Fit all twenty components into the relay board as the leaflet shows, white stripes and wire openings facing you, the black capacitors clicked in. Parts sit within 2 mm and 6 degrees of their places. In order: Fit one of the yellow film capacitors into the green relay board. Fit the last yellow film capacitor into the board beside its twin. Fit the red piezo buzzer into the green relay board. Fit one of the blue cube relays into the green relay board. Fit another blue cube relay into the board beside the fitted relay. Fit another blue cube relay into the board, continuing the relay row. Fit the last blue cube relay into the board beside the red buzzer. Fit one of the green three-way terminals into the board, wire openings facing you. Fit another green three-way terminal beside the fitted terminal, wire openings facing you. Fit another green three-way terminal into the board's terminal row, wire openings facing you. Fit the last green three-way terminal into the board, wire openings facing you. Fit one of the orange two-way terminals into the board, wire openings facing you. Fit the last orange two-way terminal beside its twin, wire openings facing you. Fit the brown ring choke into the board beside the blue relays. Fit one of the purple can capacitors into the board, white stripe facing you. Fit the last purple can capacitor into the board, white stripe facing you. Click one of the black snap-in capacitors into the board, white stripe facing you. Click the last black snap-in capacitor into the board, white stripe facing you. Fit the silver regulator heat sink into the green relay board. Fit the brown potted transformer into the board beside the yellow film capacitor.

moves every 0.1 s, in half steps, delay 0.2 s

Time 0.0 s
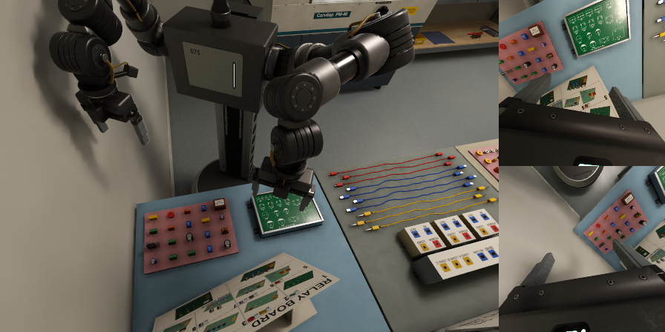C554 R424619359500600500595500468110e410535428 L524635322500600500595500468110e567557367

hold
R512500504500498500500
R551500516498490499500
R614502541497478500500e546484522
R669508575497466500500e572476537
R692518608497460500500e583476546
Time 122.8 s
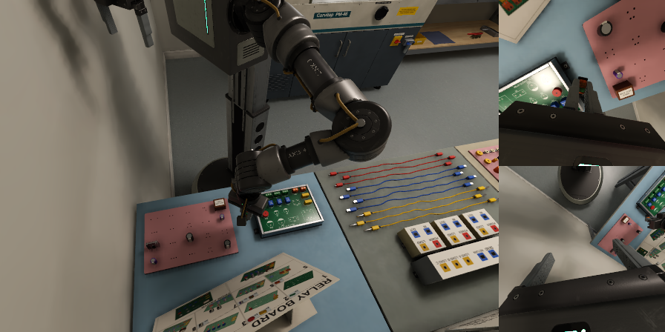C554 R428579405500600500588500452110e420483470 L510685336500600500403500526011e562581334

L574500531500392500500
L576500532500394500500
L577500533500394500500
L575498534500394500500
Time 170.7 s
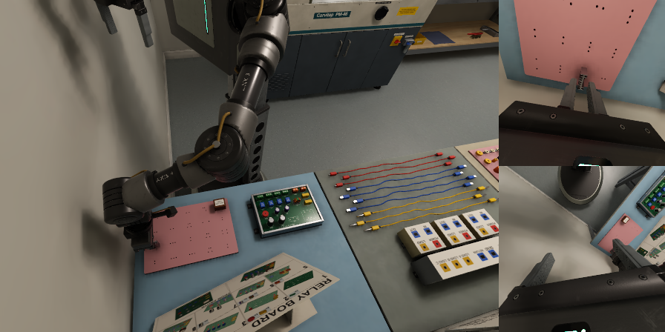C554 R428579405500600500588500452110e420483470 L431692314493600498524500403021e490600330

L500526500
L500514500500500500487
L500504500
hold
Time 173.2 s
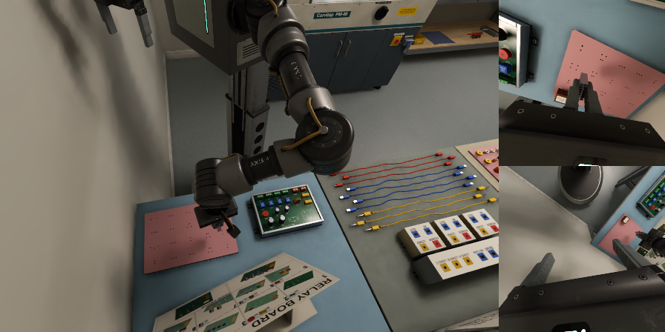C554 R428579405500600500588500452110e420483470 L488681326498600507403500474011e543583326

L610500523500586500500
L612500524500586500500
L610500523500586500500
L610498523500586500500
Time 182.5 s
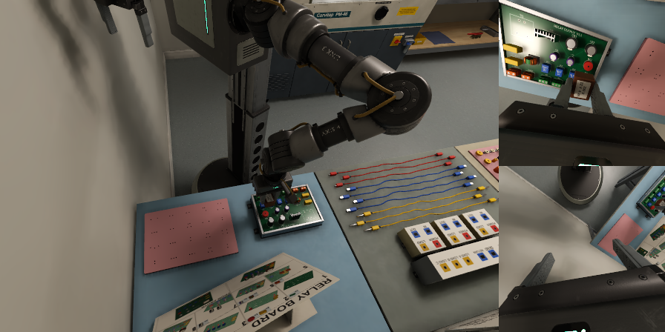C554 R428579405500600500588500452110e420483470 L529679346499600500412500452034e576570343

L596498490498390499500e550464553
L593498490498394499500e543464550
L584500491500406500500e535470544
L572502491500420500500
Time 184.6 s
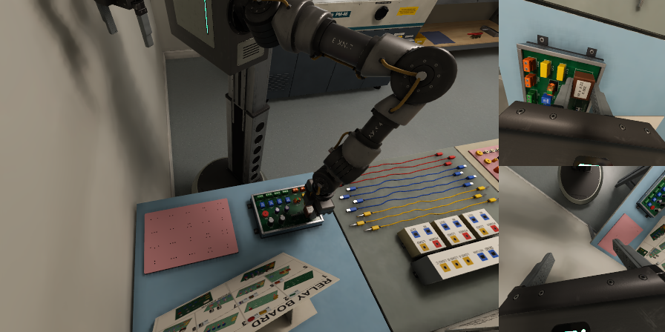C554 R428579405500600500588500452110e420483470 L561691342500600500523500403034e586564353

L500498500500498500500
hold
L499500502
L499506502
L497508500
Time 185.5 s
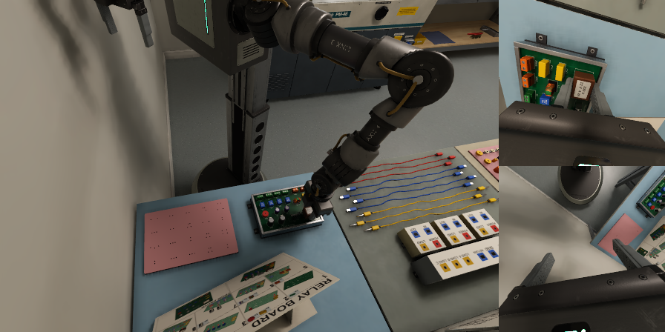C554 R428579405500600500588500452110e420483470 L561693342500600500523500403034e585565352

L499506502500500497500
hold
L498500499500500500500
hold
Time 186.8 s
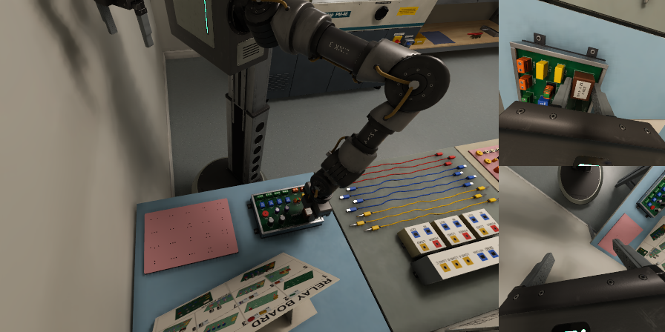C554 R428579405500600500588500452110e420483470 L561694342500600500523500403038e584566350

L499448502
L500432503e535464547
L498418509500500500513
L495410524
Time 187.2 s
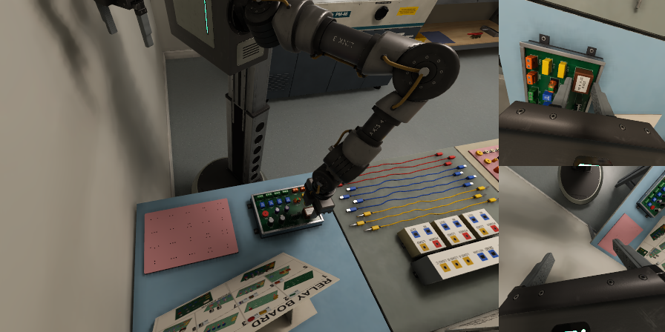C554 R428579405500600500588500452110e420483470 L561687342500600500523500403038e587562354

L490410540
L486420555
L485434559
L486450555e514472541
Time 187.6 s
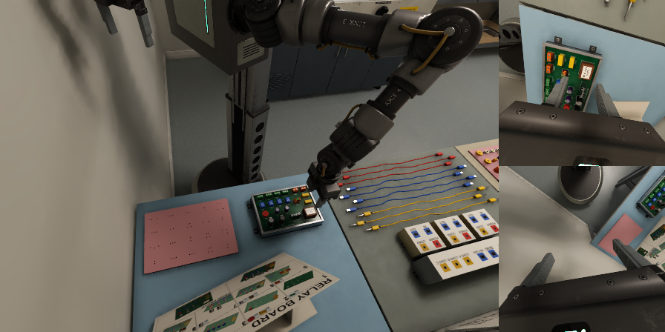C554 R428579405500600500588500452110e420483470 L560670346500600500523500403051e595553366

L489466544
L493480530
L497490518
hold
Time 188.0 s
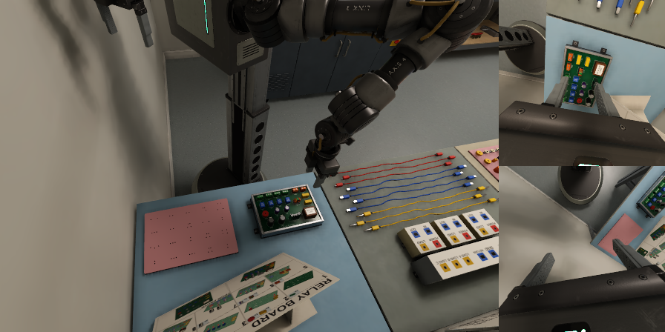C554 R428579405500600500588500452110e420483470 L557659358500600500523500403051e598545375

hold
hold
hold
hold
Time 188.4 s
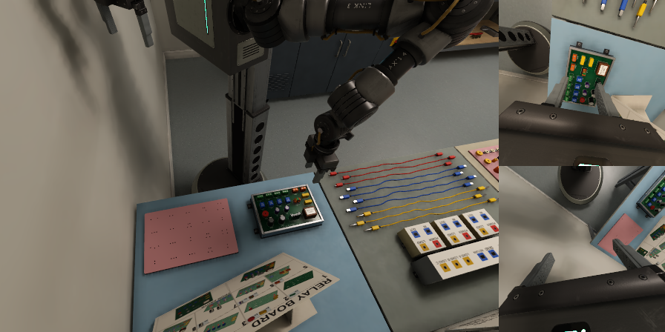C554 R428579405500600500588500452110e420483470 L557658359500600500523500403051e598545375

hold
hold
hold
hold
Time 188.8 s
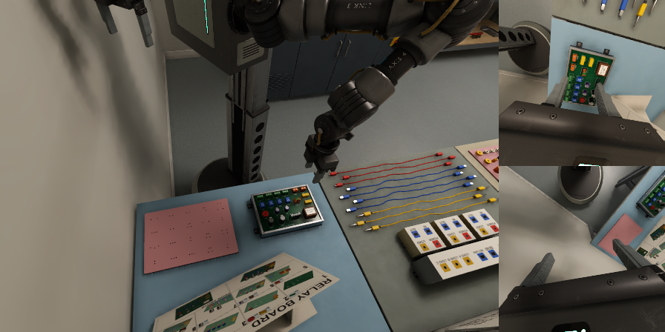C554 R428579405500600500588500452110e420483470 L557658359500600500523500403051e598545375

hold
hold
hold
hold
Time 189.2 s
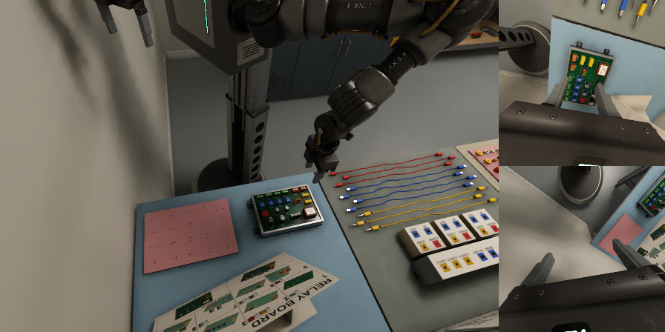C554 R428579405500600500588500452110e420483470 L557658359500600500523500403051e598545375

done
